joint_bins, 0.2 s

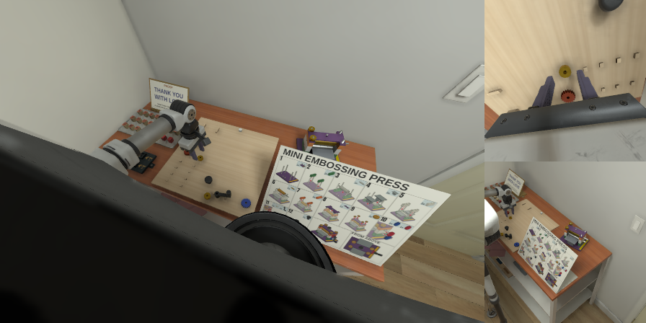R joints -100 91 99 104 91 81 88, 568 369 59, 0 -1 -100, -100 4 0, 44. Torso joints 680. Base. Head 22 56. Camera 236 26 639, 52 21 -83, 37 -93 0

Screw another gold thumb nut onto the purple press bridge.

129 124 133 126 133 124 128 102 128 128 128 128 128 128
